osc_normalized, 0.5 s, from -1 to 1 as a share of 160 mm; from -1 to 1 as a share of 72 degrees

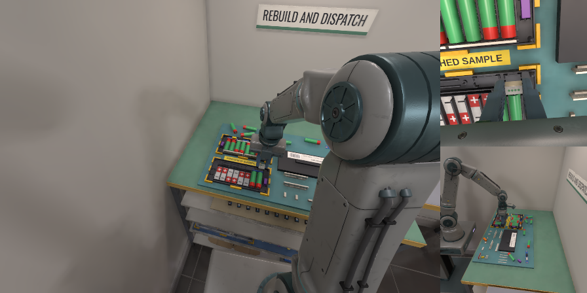R 453 89 55, 0 0 -100, -8 -100 0, 21. Base. Camera 3 165 585, 69 13 -72, 18 -98 0

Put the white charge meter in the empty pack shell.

[0.000, 0.002, -0.067, 0.000, 0.000, 0.000, 0.72, 0.000, 0.000, 0.000]
